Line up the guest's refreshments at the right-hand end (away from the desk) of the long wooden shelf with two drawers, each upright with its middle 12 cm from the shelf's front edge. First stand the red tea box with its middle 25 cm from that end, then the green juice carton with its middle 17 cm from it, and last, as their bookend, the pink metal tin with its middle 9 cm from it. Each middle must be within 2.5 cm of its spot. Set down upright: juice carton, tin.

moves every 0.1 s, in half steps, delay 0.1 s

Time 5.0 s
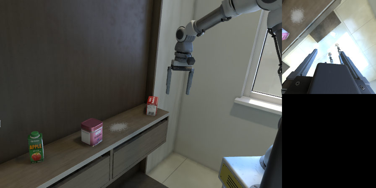C519 R543573468500600500599500512080e587475403

hold
R496504511
R491512527503500501500
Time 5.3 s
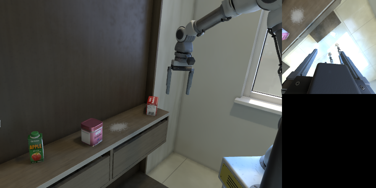C519 R543573468500600500599500512080e587475403

R481524549512504501500
R474534572523508502500
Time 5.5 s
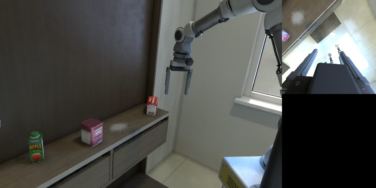C519 R541575471500600501599500512080e586476405

R468540586532510502500
R466540592537512502500
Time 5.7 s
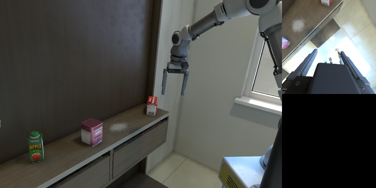C519 R539578479499599511600500508080e583478407

R466538592539512503500
R467540593541512503500
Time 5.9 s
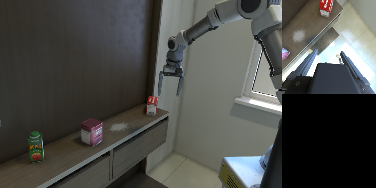C519 R535582489499597524600500504080e578481410

R468538591540510501500
R468538591539510499500
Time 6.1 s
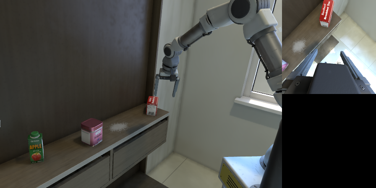C519 R532587498500593537600500500080e573484412

R469538592539512499500
R471538592539512499500
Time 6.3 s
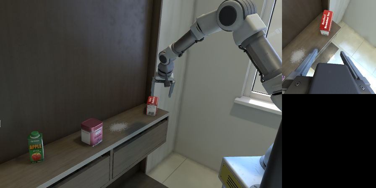C519 R529591508503587549600499496080e566489413

R472538591541512498500
R473538593540512496500
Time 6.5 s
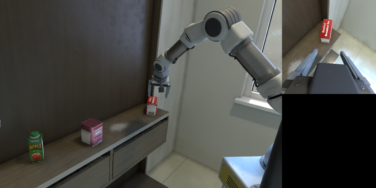C519 R526595517506580560600500491080e557497414

R476536585534510497500
R482538579525506497500
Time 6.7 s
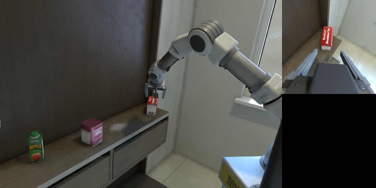C519 R523599527510571569599500487080e547507414

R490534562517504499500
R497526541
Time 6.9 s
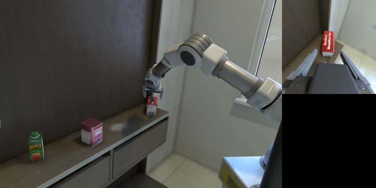C519 R522604536512565575599500484080e540522417

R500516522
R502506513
